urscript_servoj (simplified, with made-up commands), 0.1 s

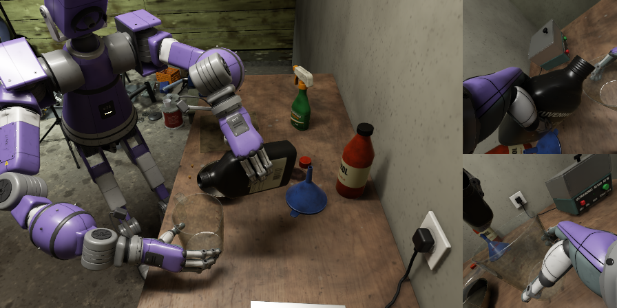R joints 75 29 -52 64 -69 40 -172, 639 -39 60, -14 88 -45, 99 16 0, 96, tips 15 -14 122, 21 109 122, 4 105 125, -13 103 122. L joints 108 19 -59 71 46 -88 20, 672 104 226, 5 24 -97, -96 27 2, 51, tips 15 -12 124, 20 -78 125, 4 -78 126, -13 -78 122. Torso joints 442. Camera 1058 -225 706, -61 45 -65, 63 77 -6
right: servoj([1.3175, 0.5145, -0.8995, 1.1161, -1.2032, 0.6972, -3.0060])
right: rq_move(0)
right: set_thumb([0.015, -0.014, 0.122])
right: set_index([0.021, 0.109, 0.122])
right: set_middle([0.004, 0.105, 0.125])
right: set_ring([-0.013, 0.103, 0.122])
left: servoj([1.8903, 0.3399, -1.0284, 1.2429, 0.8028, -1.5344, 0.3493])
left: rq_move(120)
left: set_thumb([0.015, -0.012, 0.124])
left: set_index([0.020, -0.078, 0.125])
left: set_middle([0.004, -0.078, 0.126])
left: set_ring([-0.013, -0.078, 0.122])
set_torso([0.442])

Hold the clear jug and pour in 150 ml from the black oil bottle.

right: servoj([1.3169, 0.5153, -0.8995, 1.1176, -1.2035, 0.6964, -3.0061])
right: rq_move(12)
right: set_thumb([0.014, -0.010, 0.123])
right: set_index([0.021, 0.108, 0.122])
right: set_middle([0.004, 0.100, 0.126])
left: servoj([1.9007, 0.3255, -1.0674, 1.2547, 0.7560, -1.5559, 0.3490])
left: rq_move(159)
left: set_thumb([0.016, -0.044, 0.117])
left: set_index([0.020, -0.058, 0.122])
left: set_middle([0.004, -0.067, 0.123])
left: set_ring([-0.012, -0.075, 0.121])
